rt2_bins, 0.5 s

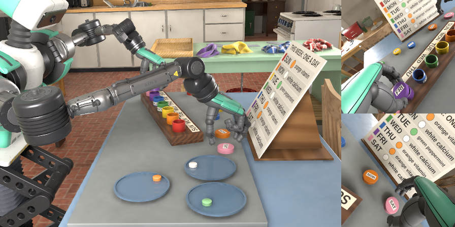R 685 -203 48, -1 0 -100, 94 35 -1, 55, tips 15 12 125, 24 82 126, 6 82 125, -10 40 66, -21 39 59. L 479 168 86, -1 -13 -99, -100 8 0, 34, tips 16 -21 124, 24 -70 125, 6 -71 125, -10 -43 56, -22 -42 51. Base. Camera 592 -1100 434, -5 94 -33, 100 4 -3

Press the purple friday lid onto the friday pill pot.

0 128 128 128 128 128 128 109 128 128 128 128 128 128 128 128 128 128 128 128 128 128 128 127 125 121 112 129 128 205 127 128 128 128 128 128 128 128 128 128 128 128 128 128 128 128 128 128
